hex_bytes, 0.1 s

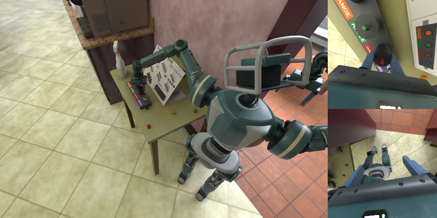R 631 547 528, -1 100 -1, 75 0 -66, 110. L -169 818 843, 0 100 0, 99 0 -12, 42. Base. Camera 907, 1 78 62, 100 -1 0

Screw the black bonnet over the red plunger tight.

8008008008008008000008078098017FF800ABCA98800800800
